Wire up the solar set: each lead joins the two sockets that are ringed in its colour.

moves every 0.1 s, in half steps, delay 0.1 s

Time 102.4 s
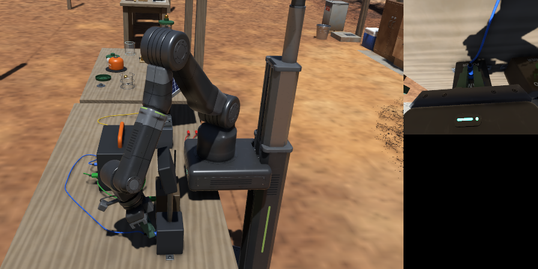C527 R473707483541591504489500599011e481568502

R516500507
R506500506
R502500506
R498500504
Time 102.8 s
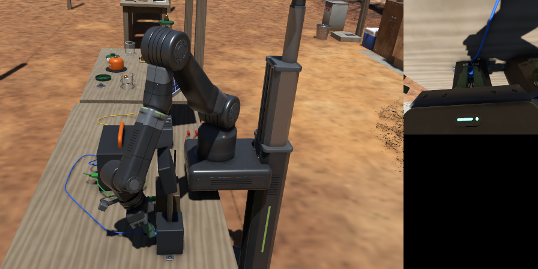C527 R473707483542591505488500599011e480569502

hold
hold
R500500504500500500519
hold
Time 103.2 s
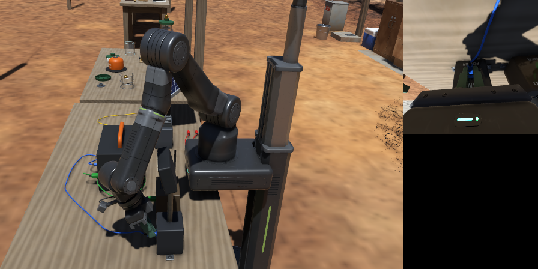C527 R473707483544590505489500599011e479569502

hold
hold
hold
hold
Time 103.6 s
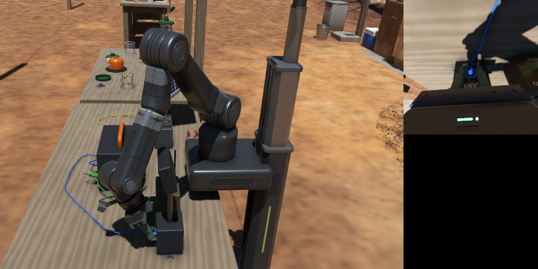C527 R473707483544590505489500599030e479569502

hold
hold
R492478500
R484460505500502500500
R479452531500518500500
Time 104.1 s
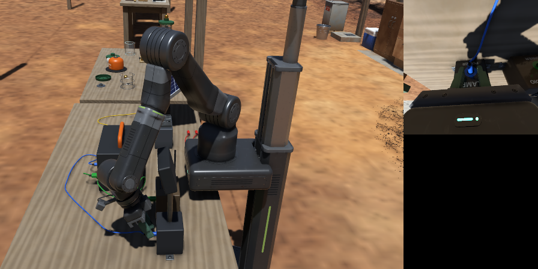C527 R471703483543590505489500599030e479567505

R476454561500534500500
R471450587500542500500
R470448601500544500500
R472444607500544500500
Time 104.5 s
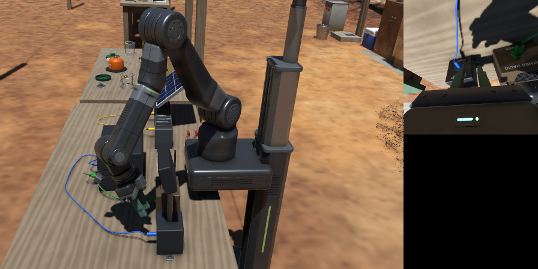C527 R465693500543590492518500598030e476555522

R474442609500546500500
R480438607500550498500
R484438607500556498500
R488440609500558500500
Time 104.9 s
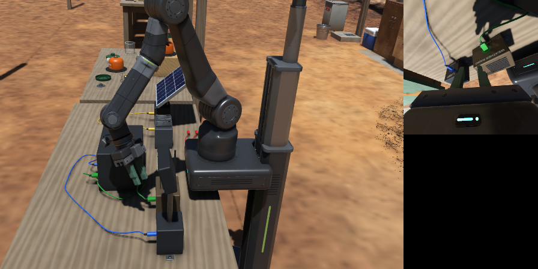C527 R460680523538589476554500584030e479544545

R492446612502560500500
R496458616502560500500
R497468620502558500500
R493480624504556500500
